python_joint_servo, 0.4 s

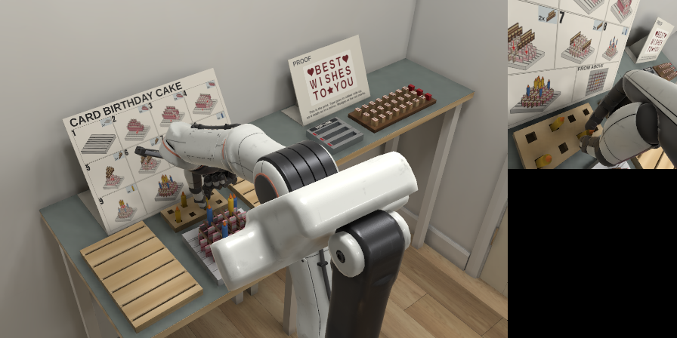R joints 4 18 101 -55 51 65, 678 -129 54, 0 1 -100, 57 -82 -1, 0, tips 21 50 176, 23 80 177, 9 61 102, -14 57 90, -30 56 81. Torso joints 349. Base. Camera -234 387 973, 63 -46 -62, -59 -81 0
arm.servo_j([0.066, 0.316, 1.769, -0.967, 0.885, 1.132])
arm.gripper.move(0.000)
arm.move_thumb(0.021, 0.050, 0.176)
arm.move_index(0.023, 0.080, 0.177)
arm.move_middle(0.009, 0.061, 0.102)
arm.move_ring(-0.014, 0.057, 0.090)
arm.move_little(-0.030, 0.056, 0.081)
torso.move(0.349)
base.move(0.000, 0.000, 0.000)

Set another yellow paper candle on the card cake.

arm.servo_j([0.066, 0.263, 1.744, -0.937, 0.955, 1.040])
arm.move_thumb(0.022, 0.058, 0.174)
arm.move_index(0.024, 0.073, 0.176)
arm.move_middle(0.009, 0.062, 0.095)
arm.move_ring(-0.014, 0.058, 0.084)
arm.move_little(-0.030, 0.058, 0.076)
